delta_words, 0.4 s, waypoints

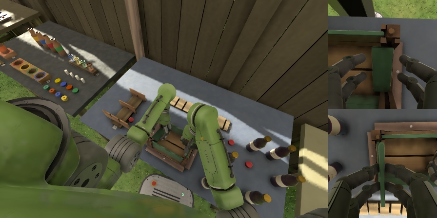R 126 636 205, 2 100 -1, -87 3 49, 2, tips 19 -8 146, 18 9 146, -18 9 146, -18 -9 146. L -33 719 285, -19 90 -39, -88 3 48, 56, tips 18 36 147, 18 -36 146, -18 -36 147, -18 36 147. Base. Camera 804, 0 85 52, 100 0 0

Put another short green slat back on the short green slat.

R close 2t500521488i500469481m500470482r500531481 L left 5 down 20 near 11 tipnear 2 cw 1 tipleft 2 open 1t500500500i500501500m500500500r500501500 B500500500
